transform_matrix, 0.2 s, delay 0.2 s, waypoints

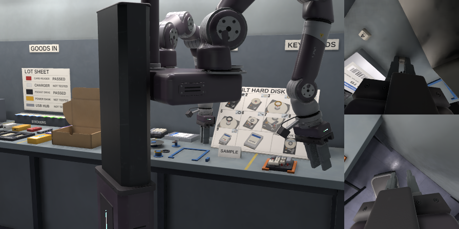R 339 -286 948, 30 -10 -95, -3 -99 10, 28. L 404 432 863, -1 -1 -100, -16 -99 1, 18. Base. Camera -491 -983 1245, 45 88 -15, 89 -46 0
right matrix: 0.954 -0.029 0.298 0.339 0.001 -0.995 -0.100 -0.286 0.300 0.096 -0.949 0.948; gripper: 0.028
left matrix: 0.986 -0.164 -0.014 0.404 -0.164 -0.986 -0.011 0.432 -0.012 0.014 -1.000 0.863; gripper: 0.018
base: 0.000 0.000 0.000

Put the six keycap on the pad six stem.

right matrix: 0.954 -0.029 0.298 0.339 0.001 -0.995 -0.099 -0.286 0.300 0.094 -0.949 0.948
left matrix: 0.985 -0.173 -0.007 0.404 -0.173 -0.985 -0.006 0.432 -0.006 0.007 -1.000 0.867; gripper: 0.012
base: 0.001 0.000 0.000
